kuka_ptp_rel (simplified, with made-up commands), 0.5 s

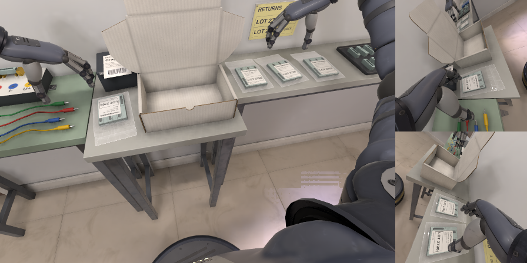R joints 65 64 -30 63 97 -102 -61, 523 -505 110, 0 0 -100, 50 87 1, 88, tips 15 -5 124, 21 99 126, 4 98 125, -12 99 122, -28 99 105. L joints 75 33 -51 84 93 -87 -29, 572 111 109, 0 0 -100, -22 98 0, 88, tips 15 5 124, 21 -98 125, 4 -99 125, -12 -99 122, -28 -99 105. Torso joints 521. Base. Head -24 53. Camera 118 -30 423, 55 -24 -80, -40 -92 0

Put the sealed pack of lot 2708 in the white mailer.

R: PTP_REL {A1 13.88, A2 -5.88, A3 -13.64, A4 -19.51, A5 -0.27, A6 -11.63, A7 -26.49}
L: PTP_REL {A1 2.86, A2 -7.51, A3 -2.49, A4 -12.15, A5 5.29, A6 -4.89, A7 -17.97}
L: GRIP(88.0)
